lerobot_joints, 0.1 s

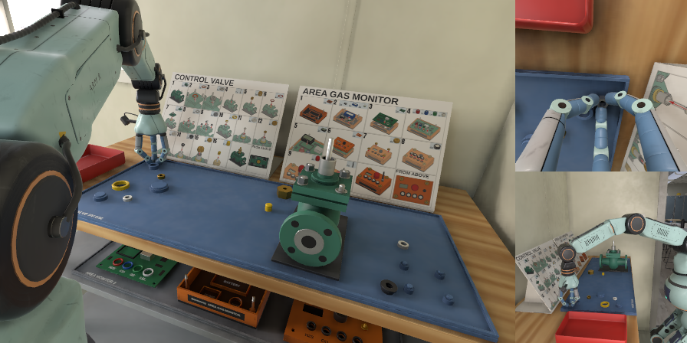R joints -30 57 50 -4 66 56, 565 339 883, -1 0 -100, 91 -41 -1, 11, tips 0 -12 146, 14 8 146, -12 7 146. Torso joints 270. Base. Camera -106 -242 1238, 86 30 -41, 36 -93 6
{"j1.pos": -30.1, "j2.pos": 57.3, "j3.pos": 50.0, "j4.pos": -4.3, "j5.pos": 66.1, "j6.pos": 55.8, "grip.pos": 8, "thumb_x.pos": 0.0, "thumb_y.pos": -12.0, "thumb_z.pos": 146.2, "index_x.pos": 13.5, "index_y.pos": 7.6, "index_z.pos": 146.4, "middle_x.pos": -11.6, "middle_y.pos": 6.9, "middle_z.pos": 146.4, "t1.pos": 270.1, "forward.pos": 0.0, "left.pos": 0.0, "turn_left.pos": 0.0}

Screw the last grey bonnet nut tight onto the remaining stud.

{"j1.pos": -30.1, "j2.pos": 57.3, "j3.pos": 50.0, "j4.pos": -4.3, "j5.pos": 66.1, "j6.pos": 55.8, "grip.pos": 0, "thumb_x.pos": 0.0, "thumb_y.pos": 1.1, "thumb_z.pos": 139.2, "index_x.pos": -3.1, "index_y.pos": -1.3, "index_z.pos": 137.0, "middle_x.pos": 4.5, "middle_y.pos": -3.0, "middle_z.pos": 136.6, "t1.pos": 270.1, "forward.pos": 0.0, "left.pos": 0.0, "turn_left.pos": 0.0}
